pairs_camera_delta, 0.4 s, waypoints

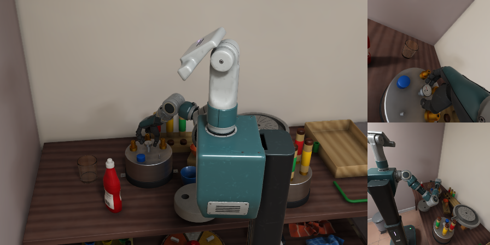R -143 80 1888, -2 86 52, -90 -24 36, 41, tips 14 19 124, 24 75 125, 7 75 126, -10 41 61, -22 41 55. Base. Camera 2010, 1 -86 -51

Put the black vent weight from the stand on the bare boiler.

position x=+3 y=-36 z=-19 rotation rx=+3.2 ry=+4.6 rz=+0.6 grip=-7 thumb thumb_x=+1 thumb_y=+7 thumb_z=-1 index index_x=-1 index_y=-3 index_z=+0 middle middle_x=+0 middle_y=-4 middle_z=-1 ring ring_x=+0 ring_y=+0 ring_z=+4 little little_x=+1 little_y=-2 little_z=+4 | base forward=+0 left=+0 turn_left=+0.0
